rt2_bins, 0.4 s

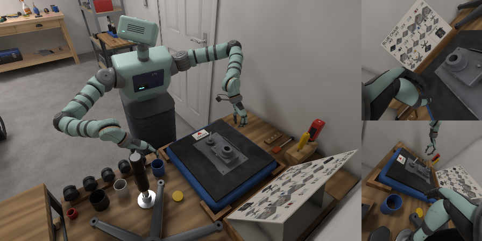R 574 -188 194, 0 0 -100, 38 93 0, 81, tips 8 -16 101, 20 101 99, 3 104 102. L 597 310 196, -1 -1 -100, -99 -13 1, 18, tips 13 -24 105, 20 -54 106, 5 -54 105. Base. Camera 1144 -261 839, -70 32 -64, 44 90 -3

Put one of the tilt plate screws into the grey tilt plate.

0 128 128 128 128 128 128 0 128 128 128 128 128 128 128 128 128 142 189 89 128 127 134 199 128 128 128 128 128 128 128 128 128 128 128 128
